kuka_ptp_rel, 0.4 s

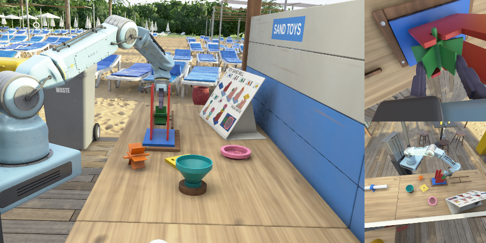R joints 12 60 14 61 -55 99 37, 656 -106 118, -36 -19 -92, -81 -43 40, 43. Torso joints 542. Base. Camera -527 -778 439, 87 42 -27, 44 -89 4

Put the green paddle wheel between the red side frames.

PTP_REL {A1 -0.01, A2 0.16, A3 -0.02, A4 0.05, A5 0.08, A6 -0.19, A7 0.12}
GRIP(52.9)
